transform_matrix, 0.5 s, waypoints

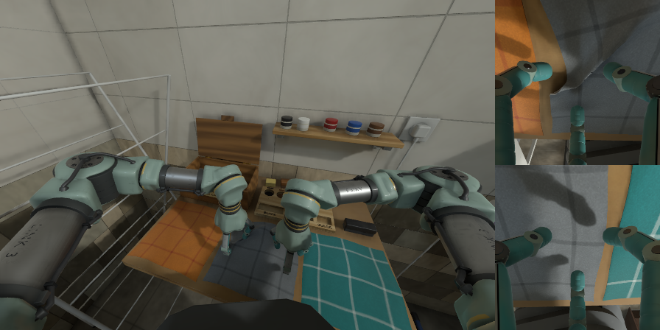R 375 -143 32, 0 -1 -100, -78 -62 0, 62, tips 0 -39 147, 33 20 147, -33 19 147. L 435 24 34, 1 0 -100, 20 -98 0, 62, tips 0 39 147, 34 -19 147, -34 -20 147. Base. Head -3 33. Camera 115 -6 532, 83 -5 -55, -6 -100 0
right matrix: 0.620 -0.785 0.005 0.375 -0.784 -0.620 -0.009 -0.143 0.010 0.002 -1.000 0.032; gripper: 0.062; thumb: 0.000 -0.039 0.147; index: 0.033 0.020 0.147; middle: -0.033 0.019 0.147
left matrix: 0.980 0.200 0.007 0.435 0.200 -0.980 0.001 0.024 0.007 0.000 -1.000 0.034; gripper: 0.062; thumb: 0.000 0.039 0.147; index: 0.034 -0.019 0.147; middle: -0.034 -0.020 0.147
base: 0.000 0.000 0.000
head: -0.058 0.579

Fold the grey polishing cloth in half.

right matrix: 0.441 -0.897 -0.008 0.368 -0.896 -0.440 -0.066 -0.168 0.055 0.036 -0.998 0.033; gripper: 0.072; thumb: 0.000 -0.043 0.147; index: 0.038 0.021 0.147; middle: -0.038 0.022 0.147
left matrix: 0.912 0.407 0.042 0.441 0.405 -0.913 0.050 0.041 0.058 -0.029 -0.998 0.043; gripper: 0.071; thumb: 0.000 0.043 0.147; index: 0.038 -0.022 0.147; middle: -0.038 -0.022 0.147
